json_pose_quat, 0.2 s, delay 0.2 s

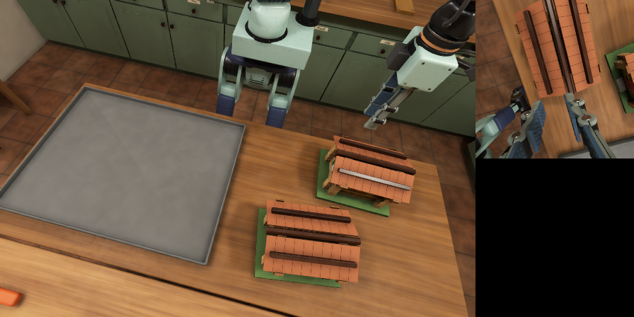R 407 309 265, 0 0 -100, 100 -2 0, 32. Base. Camera 840 53 671, -49 -5 -87, -23 97 8
{"arm": {"position": [0.407, 0.309, 0.265], "rotation": [0.001, -0.716, -0.698, -0.001], "gripper": 0.032}, "base": [0.000, 0.000, 0.000]}

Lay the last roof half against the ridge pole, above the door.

{"done": true}
